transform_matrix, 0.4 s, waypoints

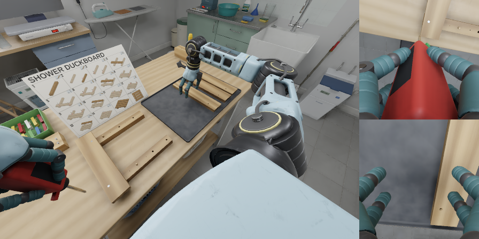R 463 -494 102, 7 3 -100, 10 -99 -3, 78, tips 19 -47 131, 19 47 131, -19 47 131, -19 -47 131. L 330 75 299, 0 0 -100, 20 -98 0, 16, tips 21 16 129, 19 -17 130, -19 -16 129, -19 18 130. Base. Head -46 52. Camera 106 -56 554, 43 -44 -78, -71 -70 0
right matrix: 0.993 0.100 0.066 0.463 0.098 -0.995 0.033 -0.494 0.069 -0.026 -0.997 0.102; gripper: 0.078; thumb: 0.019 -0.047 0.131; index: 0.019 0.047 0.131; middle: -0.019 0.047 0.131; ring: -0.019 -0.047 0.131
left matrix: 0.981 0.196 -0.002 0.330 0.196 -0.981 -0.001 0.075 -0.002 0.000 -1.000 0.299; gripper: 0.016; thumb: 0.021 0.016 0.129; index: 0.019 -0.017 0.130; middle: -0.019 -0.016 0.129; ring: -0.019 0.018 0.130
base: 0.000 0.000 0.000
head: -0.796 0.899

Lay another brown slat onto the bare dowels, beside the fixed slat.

right matrix: 1.000 0.002 0.003 0.474 0.002 -1.000 -0.003 -0.569 0.003 0.003 -1.000 0.090; gripper: 0.079
left matrix: 0.981 0.196 -0.003 0.330 0.196 -0.981 -0.002 0.075 -0.003 0.001 -1.000 0.300; gripper: 0.002; thumb: 0.018 -0.015 0.111; index: 0.019 0.027 0.098; middle: -0.019 0.029 0.088; ring: -0.019 -0.026 0.099
